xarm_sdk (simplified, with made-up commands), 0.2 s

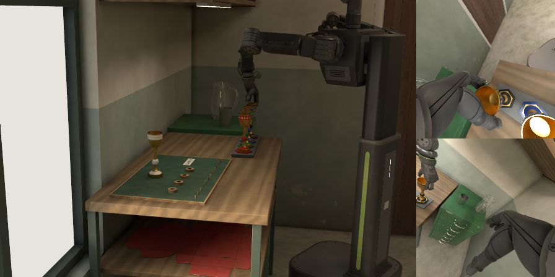R 441 -340 1184, 0 0 -100, 97 26 0, 81, tips 13 -10 103, 18 89 104, 3 90 105, -11 90 102, -24 88 86. L 536 57 942, -2 36 -93, -7 93 36, 64, tips 13 -1 105, 20 -78 105, 5 -78 105, -8 -34 52, -18 -33 47. Base. Camera -1011 2184 1394, 63 -74 -23, -76 -65 1
right.set_servo_cartesian([441.2, -340.4, 1184.3, -180.0, -0.1, 104.9])
right.set_gripper_position(850)
right.move_thumb(12.6, -10.4, 103.3)
right.move_index(17.7, 89.0, 104.3)
right.move_middle(3.3, 89.6, 105.3)
right.move_ring(-10.5, 89.9, 102.2)
right.move_little(-23.7, 87.8, 85.8)
left.set_servo_cartesian([536.4, 57.1, 942.4, 159.1, 0.1, -175.8])
left.set_gripper_position(677)
left.move_thumb(12.7, -0.8, 104.6)
left.move_index(19.7, -77.5, 105.2)
left.move_middle(4.9, -77.7, 105.4)
left.move_ring(-8.1, -33.7, 51.8)
left.move_little(-17.7, -32.9, 46.5)
base.move(0.0, 0.0, 0.0)

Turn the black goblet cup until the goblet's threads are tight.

right.set_servo_cartesian([441.2, -340.4, 1184.4, -179.9, -0.1, 104.9])
right.move_thumb(12.5, -10.3, 103.3)
left.set_servo_cartesian([534.4, 55.9, 942.6, 159.9, 0.4, -135.3])
left.set_gripper_position(679)
left.move_thumb(12.7, -0.5, 104.6)
left.move_index(19.6, -77.7, 105.2)
left.move_middle(4.9, -78.0, 105.4)
left.move_ring(-8.1, -34.1, 53.4)
left.move_little(-17.4, -33.3, 47.7)
base.move(-0.1, 0.1, 0.0)
